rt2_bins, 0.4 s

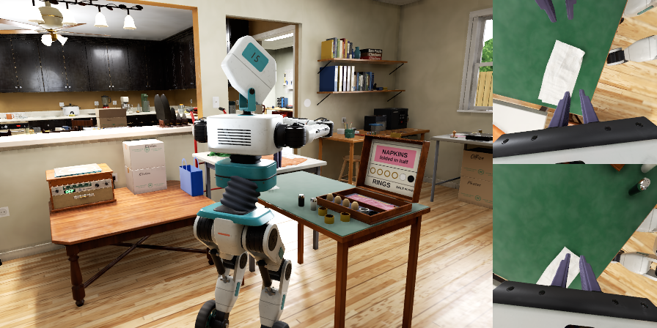R 438 -3 151, 0 0 -100, -99 12 0, 23. L 457 172 151, -1 0 -100, -99 12 1, 23. Base. Camera -1321 -713 578, 87 45 -21, 46 -89 -2

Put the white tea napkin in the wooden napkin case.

0 119 151 112 129 128 84 209 151 146 112 128 128 83 209 128 128 128
